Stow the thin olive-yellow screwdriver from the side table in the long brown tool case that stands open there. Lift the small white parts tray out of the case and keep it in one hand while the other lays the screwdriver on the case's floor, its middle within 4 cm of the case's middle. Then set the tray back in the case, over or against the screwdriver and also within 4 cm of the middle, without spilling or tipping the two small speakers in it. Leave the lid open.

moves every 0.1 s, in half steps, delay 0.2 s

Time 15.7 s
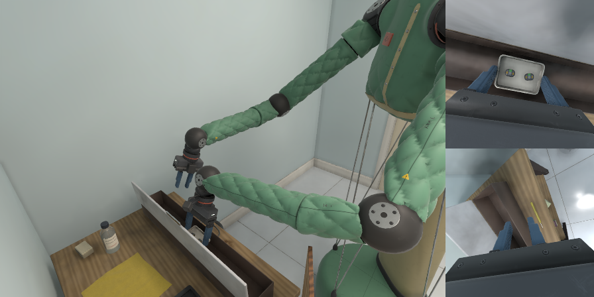C528 R448660465465593486582538543032e566604555 L468671409474593476432500573089e581601346

R512526490530486489500e454452448 L573458427
R510528491532486489500e454452436 L582476420
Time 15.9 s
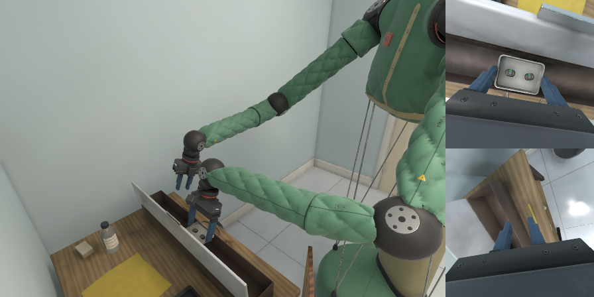C528 R449662465467594493581531550032e564602552 L472663404473593476432500573089e584598339

R511536494534486489500e460456426 L582480420
R512548492532484489500e466460413 L578484424
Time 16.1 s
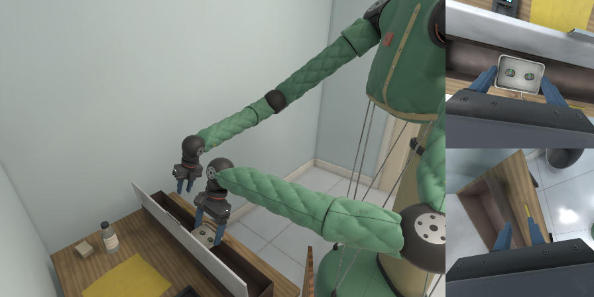C528 R450666463471596503579522557032e560598549 L480660396473593476432500573089e590595330

R507558495530486491500e478472401 L572486431
R506564499519492493500 L563486439
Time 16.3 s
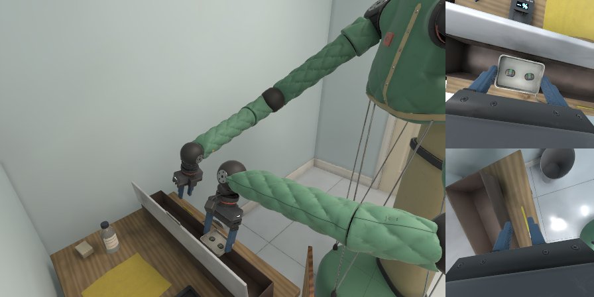C528 R451670462475596513576512563032e556594544 L489658387474593476432500573089e598591321

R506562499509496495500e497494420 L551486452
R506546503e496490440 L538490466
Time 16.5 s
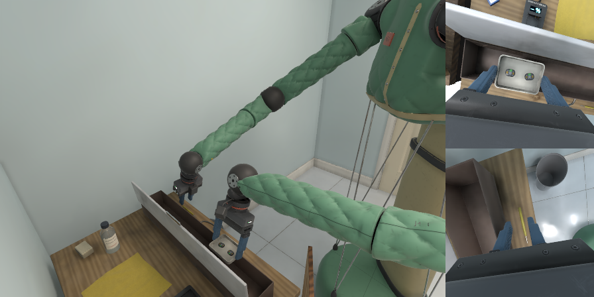C528 R451677462477595522574502568032e554591536 L496657380474593476432500573089e605587314

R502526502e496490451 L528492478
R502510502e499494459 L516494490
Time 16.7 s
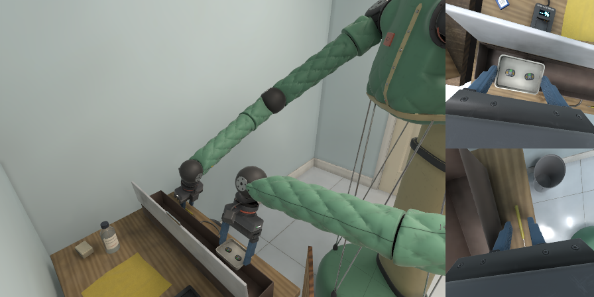C528 R451684462478595524573500568032e554591531 L501656375474593476432500573089e609584309

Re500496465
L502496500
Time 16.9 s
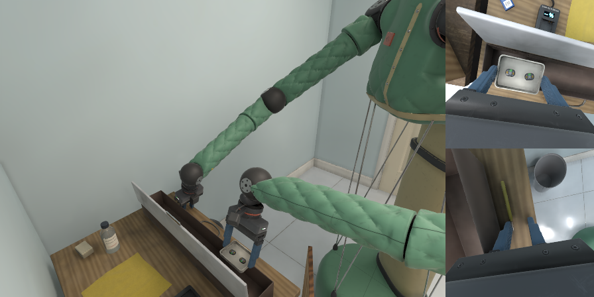C528 R451687462478595524573500568032e553590529 L503656373474593476432500573089e612581306

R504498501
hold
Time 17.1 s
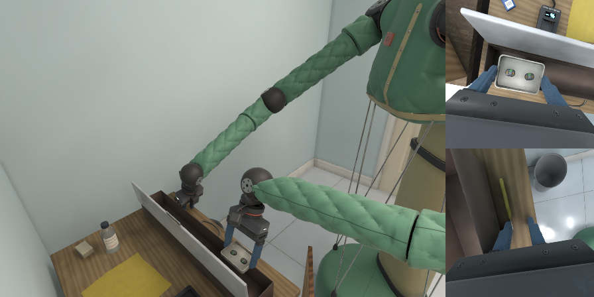C528 R451687462478595523573500568032e553590528 L503655373474593476432500573089e613581306

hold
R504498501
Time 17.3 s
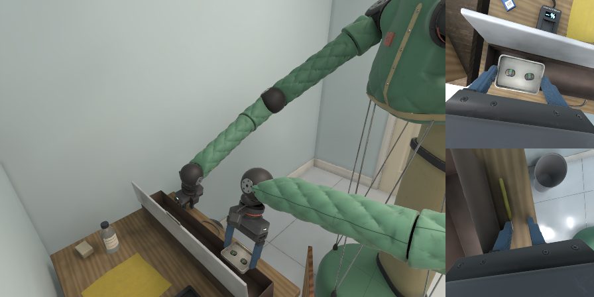C528 R451687462478595523573500568032e553590528 L503655372474593476432500573089e613581306

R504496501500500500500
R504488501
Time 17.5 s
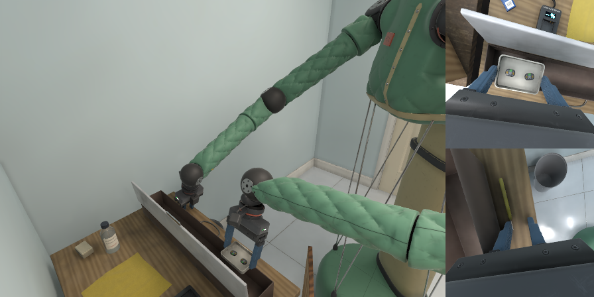C528 R451687462478595523573500568032e553590528 L503655372474593476432500573089e613581306

R502478502
R490466511
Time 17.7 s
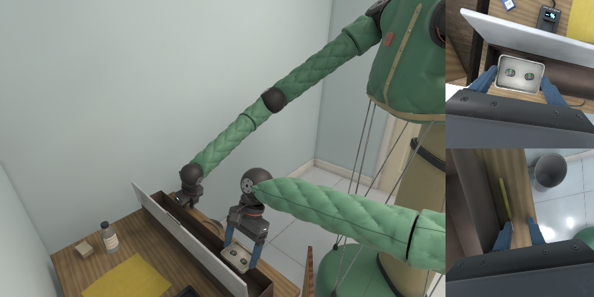C528 R451687461478595524573500568032e553590528 L503655372474593476432500573089e613581306

R478462521
R465470531
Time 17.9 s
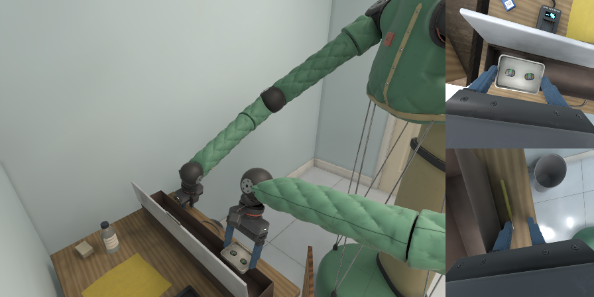C528 R451684462478595524573500568032e553589529 L503656372474593476432500573089e613581306

R460484536500502500500
R465488531
